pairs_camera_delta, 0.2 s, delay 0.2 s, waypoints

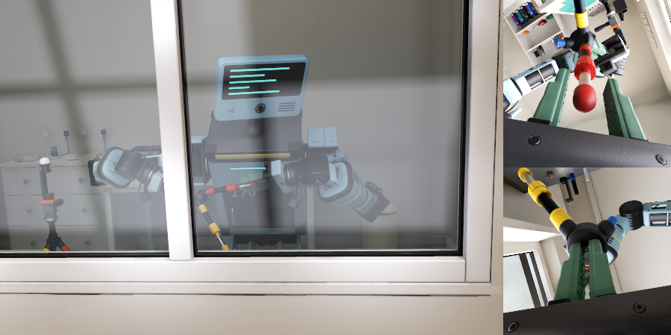R -175 77 1602, 91 41 -2, 13 -25 96, 6. L -14 49 1547, -93 21 30, -36 -49 -79, 36. Base. Camera 643, -4 -98 -17

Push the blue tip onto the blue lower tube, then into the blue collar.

R: position x=+0 y=+0 z=+0 rotation rx=+4.9 ry=+2.1 rz=-0.3 grip=-6 | L: position x=+68 y=-5 z=-20 rotation rx=+0.0 ry=+0.1 rz=+0.0 grip=-3 | base forward=+1 left=+0 turn_left=+0.0
